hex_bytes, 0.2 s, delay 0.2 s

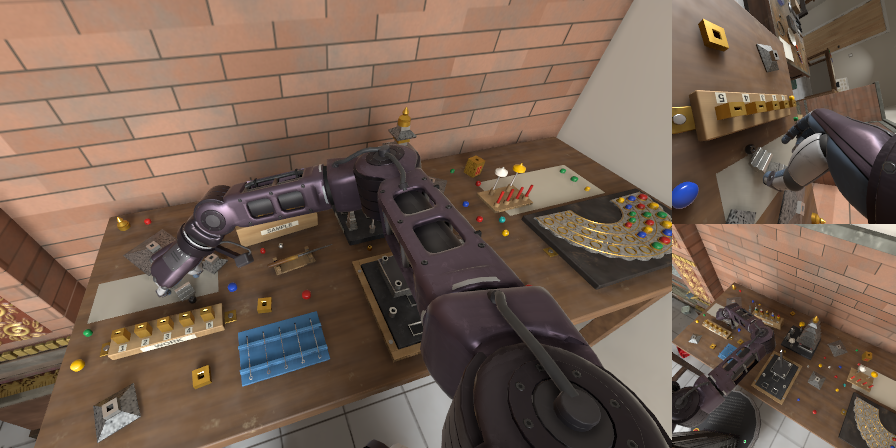R -294 483 326, -29 91 30, -71 1 -71, 29, tips 13 11 105, 13 67 105, 5 37 62, -8 34 56, -18 33 50. Base. Head -37 45. Camera 1337, 0 71 71, 100 0 0

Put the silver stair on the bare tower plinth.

80B80E8C3800800800A43800800800800800800800800800800800800800800800800800800800800
